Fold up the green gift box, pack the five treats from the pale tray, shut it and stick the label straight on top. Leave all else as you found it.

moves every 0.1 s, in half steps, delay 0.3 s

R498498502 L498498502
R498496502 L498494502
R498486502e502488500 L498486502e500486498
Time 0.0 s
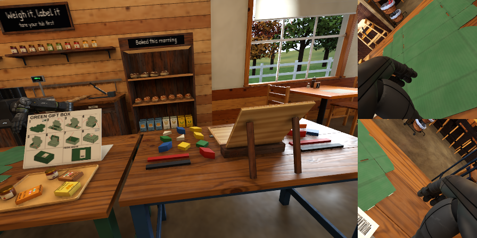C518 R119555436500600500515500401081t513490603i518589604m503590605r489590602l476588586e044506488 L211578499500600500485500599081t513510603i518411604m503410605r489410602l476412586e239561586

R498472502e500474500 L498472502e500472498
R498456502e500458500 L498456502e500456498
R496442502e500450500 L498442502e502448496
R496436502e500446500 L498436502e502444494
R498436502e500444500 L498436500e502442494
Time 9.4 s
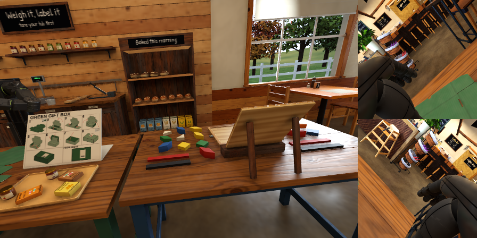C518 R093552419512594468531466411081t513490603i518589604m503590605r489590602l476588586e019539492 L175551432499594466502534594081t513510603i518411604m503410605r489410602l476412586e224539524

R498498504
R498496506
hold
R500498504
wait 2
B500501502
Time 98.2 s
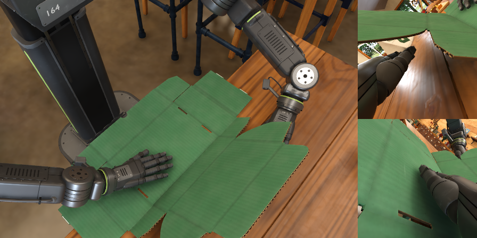C559 R469693325526596513585471544027t546587562i522623579m505632582r485624579l466603572e375622306 L549680338485593465550537578025t547413563i523380582m504371586r485379581l466395570e522621419

Ri501497501m496486514 L443470554545502534500t501500500
Ri501498501m496485514 L438476560553498530500t501500499
Ri501499499 L431482565559496524500e526476549
Ri501496503m496484515r501496504 L427486566561494515500
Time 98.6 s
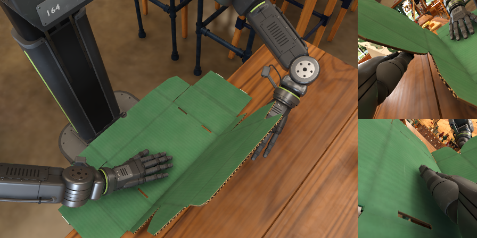C559 R469693325526596513585471544027t546587562i522623579m505631583r485623579l466603572e374622306 L540674344468593482550533580025t546413563i523380582m504371586r485379581l466395570e526619424

Ri501497502m496485515r501496505 L420492563554492504500
Ri501498503 L422498554546494495500
Ri501498503m496484515r501496506 L429502542539496489500t503501500
Rm496482516 L447508531529498488500
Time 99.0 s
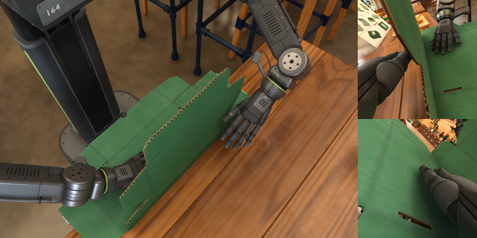C559 R469693325526596513585471544026t546587562i523621578m504631583r485623579l466603572e375622306 L528671355456589511544511589024t545412562i523380582m504371586r485379581l466395570e531615433

Ri500497504m496482517r502494507 L469514521518498492500t503501501
Rr502496505 L488520514
Ri500497504m496482516 L499524510504500498500
Rm496481517 L505526510
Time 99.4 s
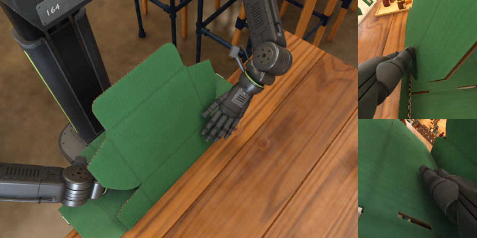C559 R469693325527596513585470544026t546587562i523621579m504631583r485623580l466603572e375622306 L518671362461587528542489590024t546412562i523380582m504371586r485379581l466395570e533611439

Rr502494506 L506528511t500501502
Ri500497504m496481517 L505524510
Rm496480517 L503516505
Ri501498503
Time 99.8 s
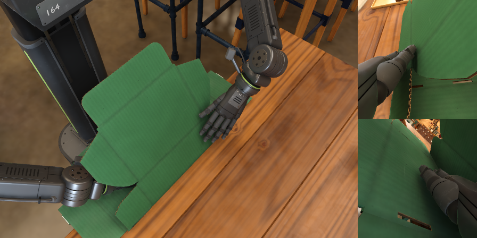C559 R469693325527595513585470544026t546587562i523621580m504630584r485623581l466603572e374622306 L517675364461587531541486590025t548413562i523379580m504371586r485379581l466395570e533612440

Ri500497504 Li499503503
Li499503504
Rm495480517r502495505 Li498503504m499501500
Lt499500501i498504504
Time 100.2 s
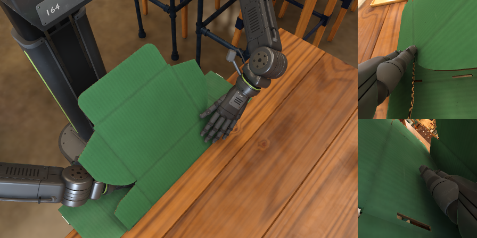C559 R469693325527595513585470544026t546587562i523621581m504630585r485622582l466603572e374622306 L518677365461587530541487590027t548413563i523378579m504371585r485379581l466395570e533614440

Rm495479517 Lt498500500i498504505m499501501
Ri500496504
Rr502495505 Lt498499500i499504505m500500501
Lt500499500i499505505
Rr502495505
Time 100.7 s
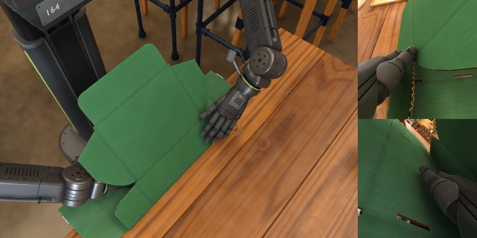C559 R469693325527595513585470544025t546587562i522621581m504629585r485621582l466603572e374622306 L518677365461587530541487590026t547413563i523378579m503371585r485379581l466395570e533614440

hold
Li498505506m501500500
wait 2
Rr502495506 Li499506507
Ri501497503
Rm496479517r502495505 Lm500501501
Ri501497504r502496504 Li499507507
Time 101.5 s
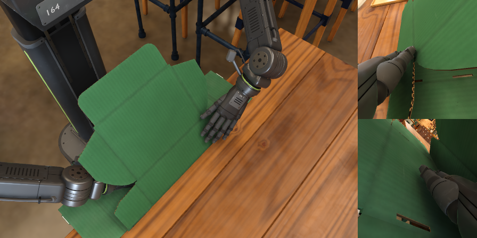C559 R469693325527595513585470544025t546587562i522620581m504629585r485621582l466603572e374622306 L518677365461587530541487590026t546413563i522378580m504371585r485379581l466395570e533614440

hold
hold
hold
hold
hold
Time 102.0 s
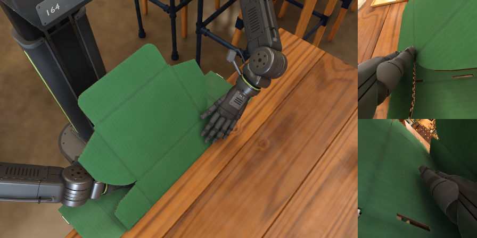C559 R469693325527595513585470544025t546587562i523621581m504629585r485621582l466603572e374622306 L518677365461587530541487590025t546413563i523379581m504371586r485379581l466395570e533614440

Li498507507
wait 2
L498508506497502492500e505492507
Ri500496503 L496510507489502485500i499507507
Rm496478517 L492514509484502481500
Ri500497502 L492516509483500480500
L492518509484500478500
Ri500498502r502497504 L494518510484502478500i499508508
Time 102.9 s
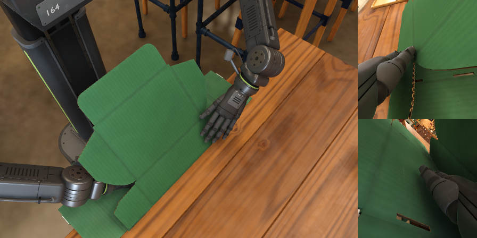C559 R469693325527595513585470544025t546587562i523620581m504629585r485621582l466603572e374622306 L518678365465590526541489591025t546413563i522379580m504371586r485379581l466395570e533613442

R506518502i501499502 L504516514490502484500t501501501i499508508
R518518507r502497503 L517514517t502502502
R529518512i500498503r502498503 L530512520i500508509
R537518516i500497503r502498502 L537512521t503503503i500508509
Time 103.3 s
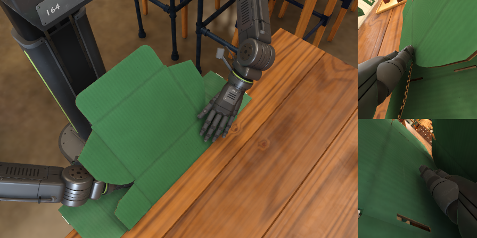C559 R469693325527595513585470544025t546587562i522620581m504629585r485622582l466603572e374622306 L517679365475595516539495592023t545411560i521379580m504371586r485379581l466395570e534612447

R541520517r502497502 L540510521
R541520517i500498502 L540510521t501502504i500507507
R541520517i500498503m495480516r501498502 L540508518t502503504i499508508
R538520517r500497503 L537508519t501502503
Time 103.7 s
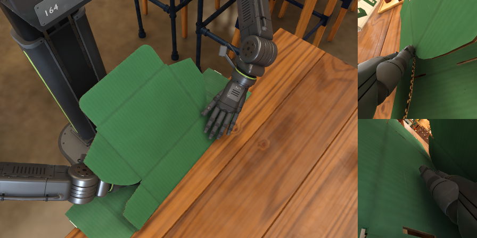C559 R473693327528595513584469544024t546587562i523619582m504627587r486621583l466603572e378623306 L522680367477596514539496592024t546412561i523380582m504371586r485379581l466395570e533612450

R529520512i500499501m495481516 L528508514i498507506
Ri500499501r500498502 Lt499501502i498506506
Rm496482515 L508508507t497500502i498506505
Ri501500500 Li499504504
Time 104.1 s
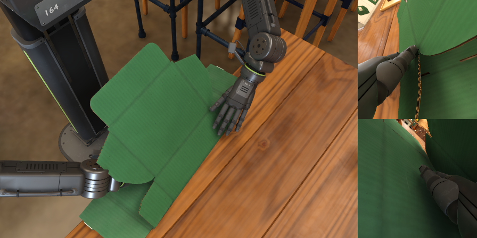C559 R480692329529595513584469543023t546587562i522619583m503627587r486620584l466603572e383625306 L527680370477596514539496592025t549414563i523381584m504371586r485379581l466395570e533612452

R502520501497500513500
Rr500499502 Lt496499502i499503503
Rm497482515r500499501 Lt495499502
Rm497482514r500501500 Li499503503
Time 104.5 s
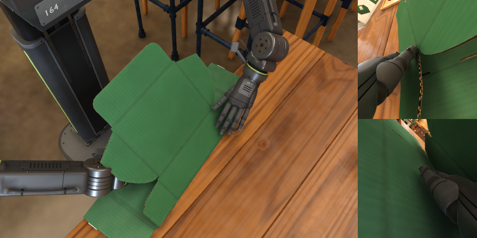C559 R481693330529595513584469543024t546587562i522620582m503628587r486620583l466603572e385625306 L528680371477596514539496592025t550414563i522382584m504371586r485379581l466395570e533612452

Lt494499502
Ri501500500 Li500502502
Rm498483514r500500499
Rm498484514r500501499 Lt494499502i500502502
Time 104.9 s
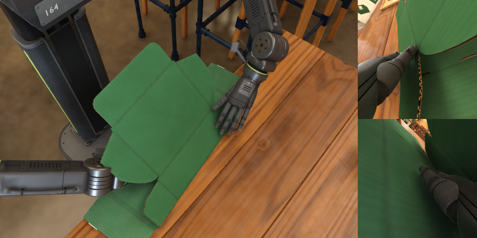C559 R481693330529595513585469543024t546587562i522620582m503628587r485621583l466603572e385625306 L528680371477596514539496592025t549414562i522381583m504371586r485379581l466395570e533612452

Rm498484513 Lt493499502i500502502
R503520500
Rm499484514r500500499 Lt492499503i500501502
Lt493499503
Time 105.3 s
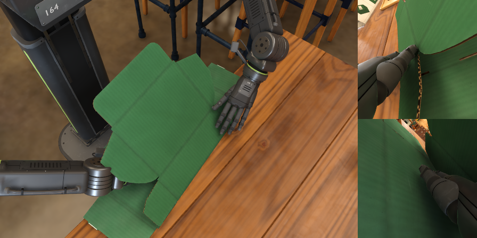C559 R481693330528595513585469543025t546587562i523620581m503628586r485622581l466603572e385625306 L529680371477596515539495592025t549413562i522381582m504371586r485379581l466395570e533612452

hold
Ri499500500r500500499 Lt491499503i500504504
Lt491498503i500505505
Rm499484514r499501499 Lt490498503i501501500
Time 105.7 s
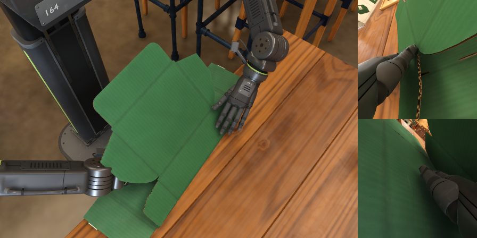C559 R481693330528595513585469543025t546587562i523621581m503628586r486622582l466603572e385625306 L529680371477596515540495592025t549413562i522380582m504371586r485379581l466395570e533612452

R500514500496500510500i500499501
R499506502498500509500r499501498 Lt491498502
R496498502499500504500r500501497 Lt492499503
R496490502499500502500m499485513
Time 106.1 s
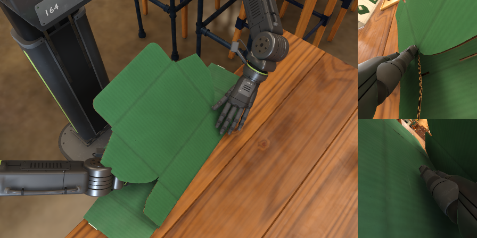C559 R481693330528595513585469543025t546587562i522621581m503628586r485622582l466603572e385625306 L528680371477596514540496592025t549414563i522381583m504371586r485379581l466395570e534612452

R496490502500500500500m499487511r500501498 Lt490499504i501502502
R494494500m500488510 Lt488499504
R487498494499496504500m500492506 Lt487499504
R476500482499490504500m500494504 Lt486498504
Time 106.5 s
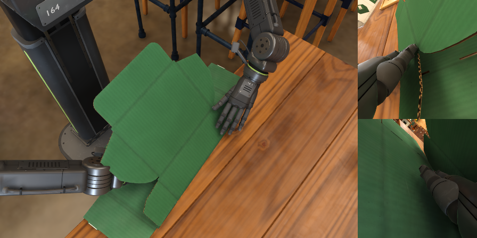C559 R481691330530595513584468543022t546587562i523620582m502624591r485621583l466603572e384624306 L529680371477596515540495592025t550413561i522380581m504371586r485379581l466395570e533612452

R465500470499484504500m501496503 Lt488499504i501502502
R459500465500482506500m501496503 Lt487499504i501502503
R456500462500480506500m501497503 Lt487499505
R455498464500480506500m501498502e484488497 Li501501502
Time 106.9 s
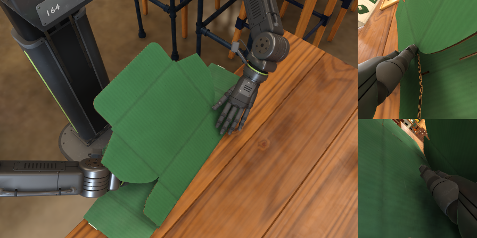C559 R479690328529595513583468545021t546587562i523620582m502621594r485620584l466603572e382624306 L529680371477596515540495592025t549413562i522380582m504371586r485379581l466395570e534612452

R462498470500484503500m501499500e488488495 Li501500501
Rm501501499 Lt486498504i501500500
R489506491497496503500 Lt485498504i501503502
R495514496495498506500m500504497 Lt484497504i501500500
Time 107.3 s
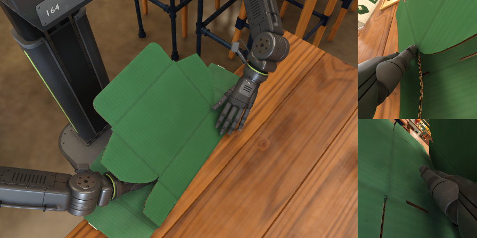C559 R472690322525595517579470554021t546587562i523620582m504621593r485620584l466603572e378623306 L529680371477596515540495592026t549414562i522380582m504371586r485379581l466395570e534612452

R494524498496498507500m500502498 Lt483497504
R494530498m499503497 Lt483497503i502499498
R496530499499500504500m499502498 Lt482497503
Rm499500500r500500499 Lt481497503
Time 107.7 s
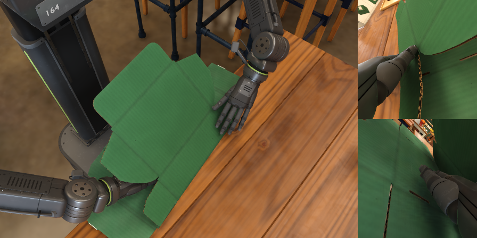C559 R469691320523596516577472557023t546587562i523620582m504626589r485620584l466603572e378622305 L529680371477596514540496592026t549414563i522381583m504371586r485379581l466395570e534612452

R499518502 Lt484498503i502500498
Rm500496505r500496504 Lt485498503i503500498
Rr500496504 Lt484498503i503500498
Rr500495504 Li503500497
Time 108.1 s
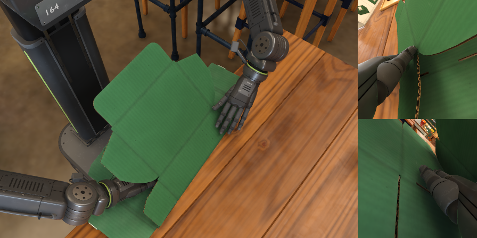C559 R469693320523596517577471557028t546587562i523623578m504633581r485624579l466603572e378623306 L528680371477596514540496592025t547413563i521380582m504371586r485379581l466395570e533612452

Ri500496505m499495506r500495504 L504508501i503500497
R498512506496504507500m499494507r500495504 L508508497503502497500t483497503i503501499
R495514509496508507500i500495506r500495504 L512506492503506497500i502501499
R494514510496510507500i500495506m499493507r500494504 L516506487503510497500t482497503i501500499
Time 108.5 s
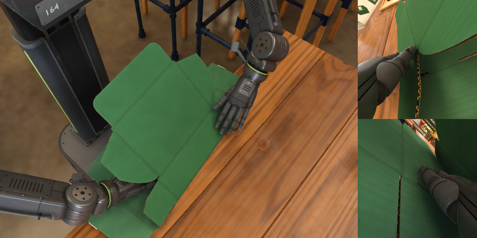C559 R469694320524596517577471557028t546587562i523623578m504632581r485624579l466603572e378624307 L528680371477596514540496592025t548413563i523380581m504371586r485379581l466395570e533612452

R492514512498510509500i500495506m500493508r500497501 L519506484504510498500i500500499
R493514515498510509500i500494507m500494507r501497501 L519506484504510498500i499500501
R491516513498512509500i501494507m501492510r501495503 L517506483503510497500t481497503i499500501
R490516515496512507500i502493508m501491511r501497503l500501499 L517506483503510497500
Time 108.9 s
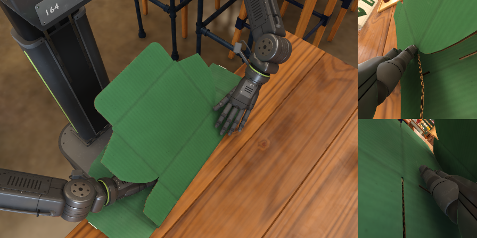C559 R468694321525596516579470553027t546587562i522623579m503632582r484624579l466603572e377624307 L530680370478596515544496590025t548413562i524380579m504371586r485379581l466395570e533613450

R491516513496510507500m502491510r501497504 L516506485501508496500t480497503i499500502
R491516511m502489512r502497504 L512508489498504490500
Ri504492509m503489512r502497505l500499501 L504512495492502485500
L502514501487498478500i500501502e505494528
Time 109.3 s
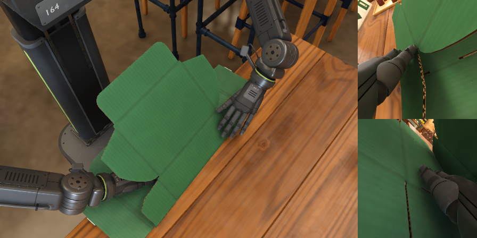C559 R468694322526596514583471547028t546587562i520623578m502632581r484623578l466604571e375623307 L532680367479596517551496586026t549414562i523380580m504371586r485379581l466395570e533613445

R495516503496498507500i504491509m504488512r502496506 L500516503486498477500t478497503i500500501e504494532
Ri505491510m504488513 L497518503484496476500e504494535
R495516503i505490510m504487513 L497518503486498477500
Ri505490510r502496506 L497518500490498481500t478498505
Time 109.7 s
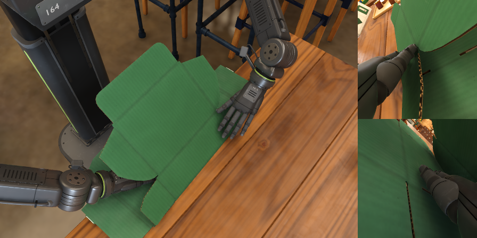C559 R467694323526596514584470545028t546587562i520623579m502632582r484623579l466603571e374622307 L533681367486598511552498585025t549413561i523379581m504371586r485379581l466395570e533613446

Rm504487513r502496505 Lt478498505
Ri506490509m504487513r502495505 Lt478499505
Ri506490509m505486513
Ri506490509m505486514 L500516497i500502502
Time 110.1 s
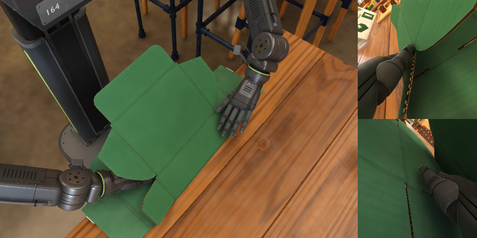C559 R467693323527595513585470544026t546587562i521621580m502631583r485623581l466603572e373622307 L533681367495600500552502585023t547411559i522379581m504371586r485379581l466395570e533613452

Ri506490510r502495505 Lt479500506
Rm505486514 Lt480500506i500501501
Rr502495506 Lt480500507i501500499
Rm504486513 Li501499498
Rm504487512 Lt481500507
Rr501496505 Lt481501508i501500500
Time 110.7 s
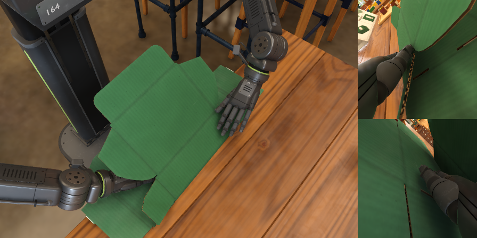C559 R468693323527595513585470544026t546587562i522621581m503630584r486622581l466603572e373622307 L533681367495600499552504585023t545411559i522380582m504371586r485379581l466395570e533613452

Rm504485513 Lt482501508i500500501
Ri506490509r501496504 Lt483501509
Lt483502509
Rm504484514 Li500500499
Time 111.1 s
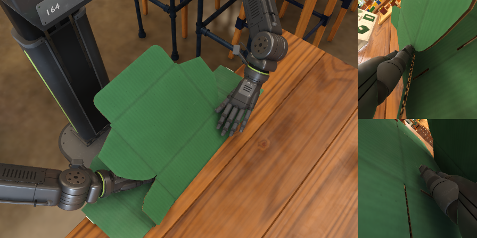C559 R468693323527595513585470544025t546587562i522620582m503630585r486622582l466603572e373622307 L533681367495600499552504585023t545411560i523379581m504371586r485379581l466395570e533613452

Rr501496505 Lt483502509i500499499
Ri506491508 Li500501500
Rr500496504 Lt484502509i500501501
Lt484503509
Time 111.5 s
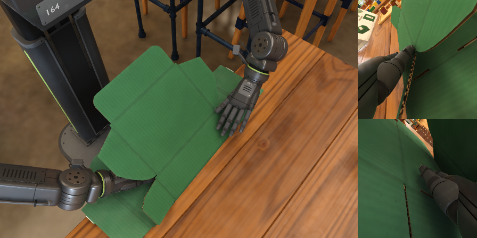C559 R468693323527595513585470544025t546587562i522620582m503629585r486622582l466603572e373622307 L533681367494600499552504585024t546411561i523379581m504371586r485379581l466395570e533613452

L501512496t485503509
Rm505484515 L501500493507496492500
L498488490510494498500
Rm505483515 L491480492515490507500
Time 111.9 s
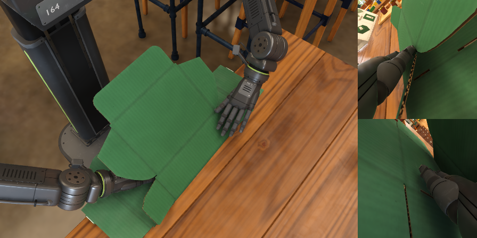C559 R468693323527595513585470544025t546587562i523620582m503629585r485622582l466603572e373622307 L533681367494600499552503585024t546412562i523380581m504371586r485379581l466395570e533613452

L482474493521486518500t484500506
Rm504483515r500495505 L475470492525482527500t485498503
Rm504483515 L471466491527482533500t487497500
L470466492527480536500t491496498
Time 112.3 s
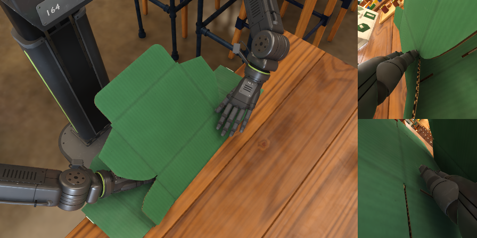C559 R468693323527595514585469544025t546587562i523620581m504630585r486622582l466603572e373622307 L532678366491600503550502587029t544417569i523380581m504371586r485379581l466395570e534612451

Ri504492508 L477468493522482535500t496497497
Rm503482515 L487472491518486528500t501498497
Rr499496504 L500480484513490522500t502499498
L517490477t504500499
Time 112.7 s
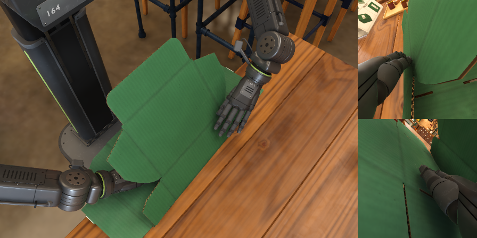C559 R468693323528595514584469544025t546587562i523620582m504629585r486621582l466603572e373622307 L527673365471594515541498591026t531414570i523380581m504371586r485379581l466395570e534611448

Rr499496505 L531498474502498504500t505500498
Ri504492508r499495505 L541504474498502496500t506500498
Rm503482516r499496505 L545508481494504492500t506500498e496496465
L549514489492506488500t505500498
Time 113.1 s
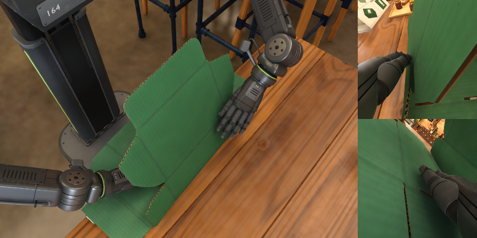C559 R468693323527595514584469544025t546587562i523620582m504629585r486622582l466603572e373622307 L527670363459589520536496593025t535412568i523380582m504371586r485379581l466395570e534611444

Ri503492507 L551518496490506484500t504500498
Rm503481516r499495505 L551522502489506482500
Rr499494506 L550522509489504482500t502500498
Rr499495505 L548524515490504484500t502500499
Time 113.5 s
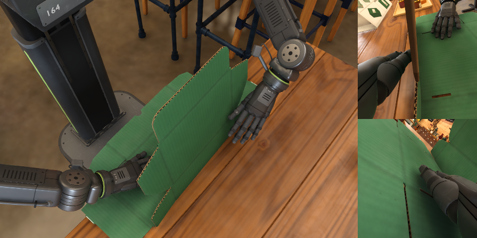C559 R468693323527595514584469544025t546587562i523621581m504630585r485622582l466603572e373622307 L535671360463591518538497592024t542412565i523380582m504371586r485379581l466395570e534611438

Rm503481516r499496504 L547524519492502485500t503501499
Ri503492508 L546524524492500485500
L548522531490500487500
L551522539488502487500t501500500
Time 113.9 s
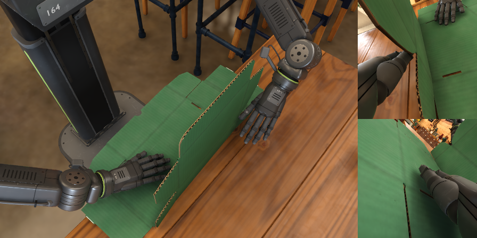C559 R468693323528595514584469544025t546587562i523620582m504629585r485621582l466603572e373622307 L544675361472595513540499592024t545412563i523380582m504371586r485379581l466395570e533612436

Ri504493507 L558520552479508487500
L569518573469514489500
L571514595460520492500
Rm504480516r499496503 L564510613456526493500e494512547
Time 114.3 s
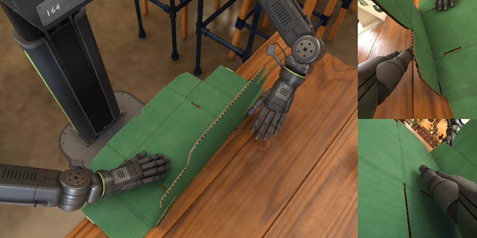C559 R468693323528595514584469544025t546587562i522620582m503629585r485621582l466603572e373622307 L552679366479598507541502591025t547413563i523380582m504371586r485379581l466395570e533613439

L526506617461524493500
L470502614473518495500
Rr500497503 L417498590484510497500
Rr500498503 L384496555
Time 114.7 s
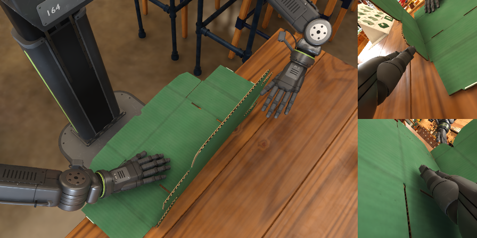C559 R468693323528595514584469544025t546587562i522620582m503629585r485621582l466603572e373622307 L563681381484598488552519583025t547413563i523380582m504371586r485379581l466395570e532616446

Rm504480517 L368496503e484484586
L368500447e492494530
Rr500496504 L371506405
L373508378
